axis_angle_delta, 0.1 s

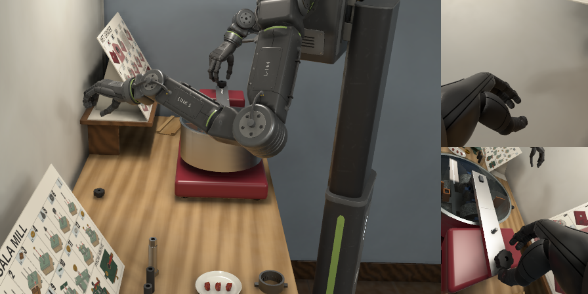R 383 -222 264, 2 0 -100, 39 92 0, 43, tips 13 12 104, 20 67 105, 5 68 105, -8 34 56, -18 33 50. L 501 310 303, 57 0 -82, -82 0 -57, 22, tips 12 -22 104, 18 -57 106, 3 -57 106, -11 -58 102, -23 -59 92. Base. Camera -277 1420 795, 34 -85 -40, -92 -39 5

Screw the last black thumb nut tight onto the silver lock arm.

right position: -0.1 0.0 1.5; rotation: 0.04 -1.00 0.00 9.0; gripper: 4.4; thumb: 0.0 -0.1 0.0; index: 0.0 0.1 0.0; middle: 0.0 0.1 0.0; ring: 0.0 0.0 -0.1; little: 0.1 0.0 -0.1
left position: 0.0 0.0 0.0; index: 0.0 0.0 0.0; middle: 0.0 0.0 0.0; little: -0.1 0.0 0.0
base: 0.0 0.0 0.0
